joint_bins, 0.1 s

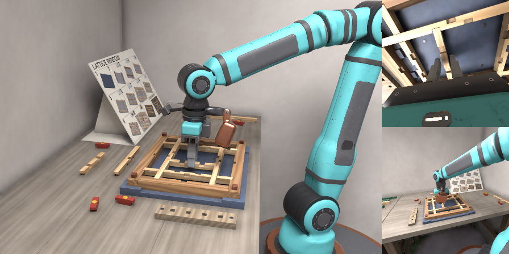R joints -20 -16 127 0 68 -153, 445 141 843, 1 0 -100, -12 -99 -1, 23. Camera 398 1089 1264, 5 -95 -32, -100 -7 4

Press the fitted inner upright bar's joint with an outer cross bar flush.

128 128 127 128 130 150 54
